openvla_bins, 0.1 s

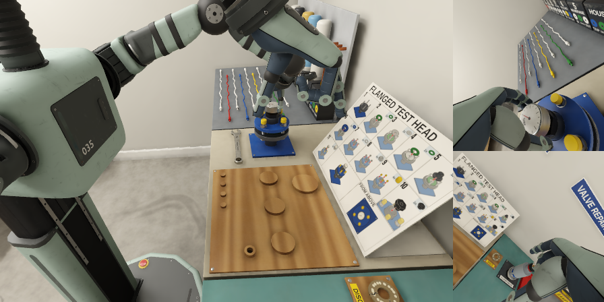R 89 -50 306, 5 81 59, 99 3 -13, 61, tips 13 -11 103, 13 89 104, 5 37 62, -9 34 56. L 168 -161 894, 4 81 59, 42 52 -75, 59, tips 13 -4 105, 20 -75 106, 5 -75 106, -8 -34 56. Base. Camera 573, -6 -80 -59

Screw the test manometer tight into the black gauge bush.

128 128 128 128 128 128 192 128 128 128 128 128 128 128 128 128 128 128 128 127 128 128 128 128 128 164 128 126 128 128 130 128 128 130 128 128 128 128 128 128 128
